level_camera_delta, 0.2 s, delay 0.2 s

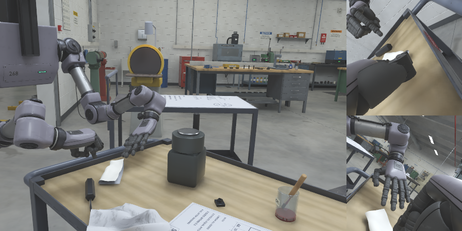R -241 350 869, 38 85 36, 66 -52 55, 0, tips 21 44 80, 20 45 123, 5 43 75, -11 40 66, -27 38 60. L -102 409 1040, 17 96 -20, 53 8 84, 41, tips 56 -91 69, 30 -140 101, 5 -154 102, -20 -145 97, -44 -122 85. Base. Camera 1267, 1 23 97, 100 -3 0

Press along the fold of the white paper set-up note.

R488496478498505499500t500500500i500501500r500500500l500500500 L501453479503501503502t499500500i501495493m500501500r500500500l500500500 B500500500
